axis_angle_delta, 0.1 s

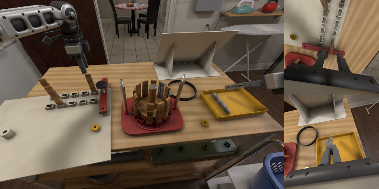R 533 -388 158, 65 19 -74, 29 -96 0, 9. L 564 310 173, 0 0 -100, 96 29 0, 36. Base. Head 5 44. Camera 122 8 462, 71 7 -70, 10 -100 0

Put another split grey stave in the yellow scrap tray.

right position: 1.1 0.5 -1.1; rotation: 0.23 -0.75 -0.62 3.2; gripper: 0.0
left position: 0.0 0.0 0.0
head: 0.1 0.0
